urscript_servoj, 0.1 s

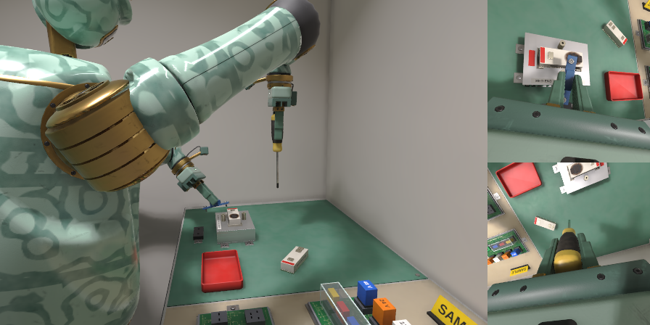R joints 129 9 -112 65 -89 109 -125, 555 -56 309, -4 3 -100, 65 76 -1, 29. L joints 34 44 -33 128 82 -82 -144, 459 121 107, 37 -59 -71, -70 -68 20, 13. Torso joints 282. Base. Camera -23 -586 388, 64 74 -19, 75 -66 -3
servoj([2.2600, 0.1641, -1.9465, 1.1321, -1.5555, 1.9008, -2.1803]) # right
rq_move(187) # right
servoj([0.6011, 0.7709, -0.5829, 2.2278, 1.4373, -1.4256, -2.5142]) # left
rq_move(224) # left
set_torso([0.282])
set_base([0.000, 0.000, 0.0000])

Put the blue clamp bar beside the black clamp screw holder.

rq_move(254) # right
servoj([0.6576, 0.8489, -0.6948, 2.3214, 1.4633, -1.6059, -2.4733]) # left
rq_move(255) # left
